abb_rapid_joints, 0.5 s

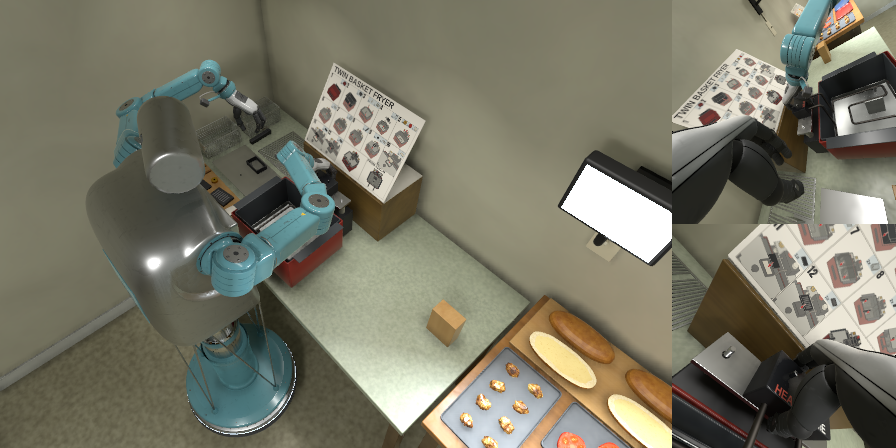R joints 77 -7 -90 65 35 -82 77, 542 64 982, 0 -12 -99, 100 -4 0, 49, tips 6 13 123, 17 76 125, 4 78 125. L joints 47 68 -27 109 93 -77 -19, 442 319 1132, 0 0 -100, -64 77 0, 34, tips 15 -22 125, 21 -71 126, 4 -71 125. Torso joints 397. Base. Camera -139 -799 2139, 41 47 -78, 75 -66 -1
T_ROB_R: MoveAbsJ [76.6,-6.5,-89.5,65.2,35.5,-82.5,76.7], vmax, fine, tool0;
T_ROB_R: g_MoveTo 48.5;
T_ROB_R: Set_thumb [5.8,13.3,123.3];
T_ROB_R: Set_index [17.0,75.9,124.9];
T_ROB_R: Set_middle [4.1,77.7,125.0];
T_ROB_L: MoveAbsJ [47.3,68.1,-26.7,109.2,92.8,-77.3,-18.9], vmax, fine, tool0;
T_ROB_L: g_MoveTo 33.9;
T_ROB_L: Set_thumb [14.5,-22.2,124.6];
T_ROB_L: Set_index [21.3,-71.0,125.5];
T_ROB_L: Set_middle [4.1,-71.2,124.9];
Set_torso [396.5];
Set_base [0.0,0.0,0.0];

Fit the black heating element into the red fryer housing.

T_ROB_R: MoveAbsJ [76.6,-6.5,-89.4,65.1,35.9,-82.5,76.2], vmax, fine, tool0;
T_ROB_R: g_MoveTo 66.3;
T_ROB_R: Set_thumb [11.0,4.7,123.3];
T_ROB_R: Set_index [17.9,85.7,125.0];
T_ROB_R: Set_middle [3.8,86.4,125.1];
T_ROB_L: g_MoveTo 33.8;
T_ROB_L: Set_thumb [14.7,-22.0,124.7];
T_ROB_L: Set_index [21.2,-71.0,125.5];
T_ROB_L: Set_middle [4.2,-70.7,124.9];
Set_base [-0.2,-0.1,0.0];
